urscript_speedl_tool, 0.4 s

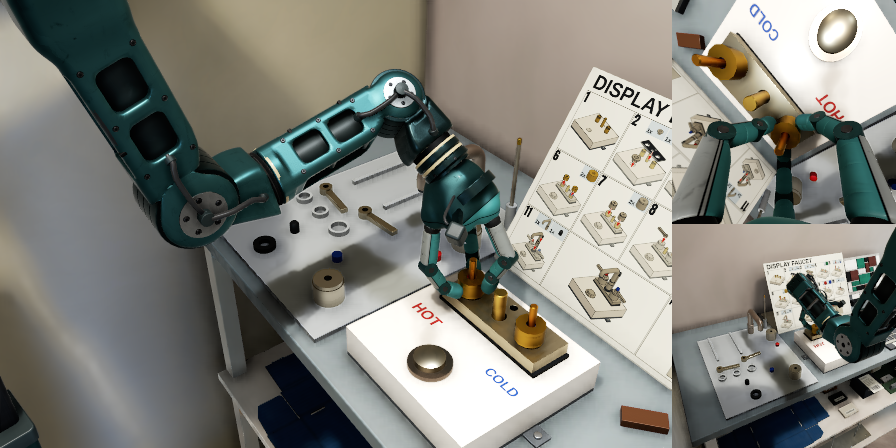R 147 609 699, 19 97 -15, -76 24 61, 28, tips 0 -19 151, 21 12 151, -20 12 151. Base. Camera 693, -2 59 80, 100 4 0

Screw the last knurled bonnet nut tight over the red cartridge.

speedl(in_tool([-0.001, 0.001, 0.000, 0.02, 0.24, 0.96]), a=5)
rq_move(233)
set_thumb([0.000, 0.000, 0.000])
set_index([0.000, 0.000, 0.000])
set_middle([-0.003, 0.002, 0.003])
set_base([0.000, 0.000, -0.002])
